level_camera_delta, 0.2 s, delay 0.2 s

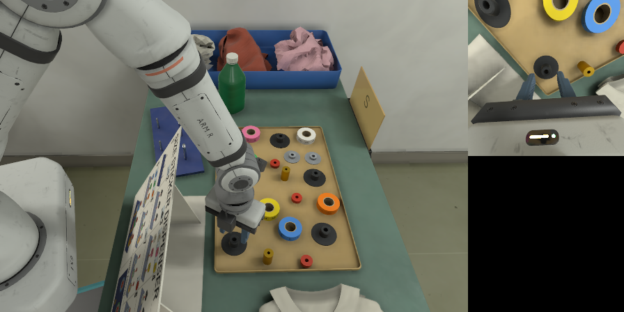R 8 662 365, 0 100 0, 88 0 -47, 41. Base. Camera 720, 1 75 66, 100 -1 0

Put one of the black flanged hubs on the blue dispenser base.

R501522501 B500500500
